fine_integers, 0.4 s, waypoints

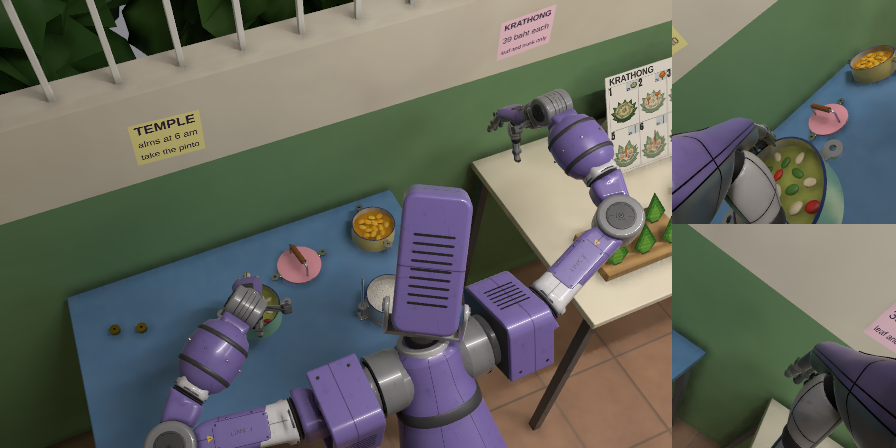R 544 -466 295, 0 0 -100, 100 0 0, 96, tips 15 -12 123, 21 106 124, 4 106 125, -13 107 122. L 415 254 173, 3 0 -100, -97 22 -3, 96, tips 15 14 121, 21 -114 118, 4 -115 120, -12 -112 119. Base. Camera -403 379 1502, 57 -23 -79, -40 -92 -2
54382,-46597,29471,22213,22205,-18,9600,1495,-1208,12305,2111,10567,12423,395,10634,12532,-1254,10671,12162,41508,25382,17315,-19467,24396,-335,9600,1517,1351,12117,2119,-11397,11817,401,-11459,12011,-1224,-11192,11887,0,0,0

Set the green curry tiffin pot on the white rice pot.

54374,-46628,29457,22211,22212,1,9600,1492,-1200,12307,2113,10562,12425,393,10631,12533,-1256,10666,12164,40964,17671,24118,-20032,24047,-279,9600,1306,-1052,12412,2017,-10082,12249,386,-10515,12196,-1230,-10596,12090,-25,21,1
